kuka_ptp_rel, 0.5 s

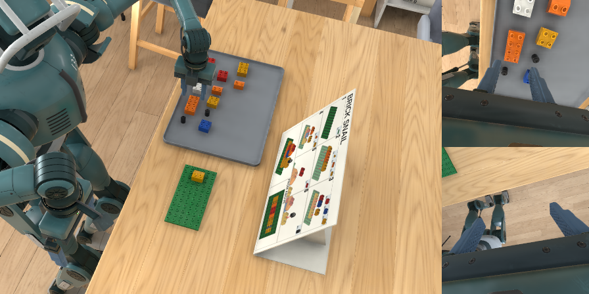R joints 2 124 25 107 -48 102 -151, 325 -354 326, 0 0 -100, 0 -100 0, 110. L joints 105 67 -103 123 -84 87 -33, 372 271 90, 0 -1 -100, 100 3 0, 47. Torso joints 432. Base. Camera 645 -718 1241, -10 58 -81, 96 28 8

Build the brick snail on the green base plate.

R: PTP_REL {A1 0.04, A2 0.01, A3 0.01, A4 0.06, A5 0.02, A6 -0.01, A7 0.06}
L: PTP_REL {A1 -3.00, A2 3.50, A3 -1.48, A4 1.36, A5 -3.85, A6 -2.75, A7 -1.45}
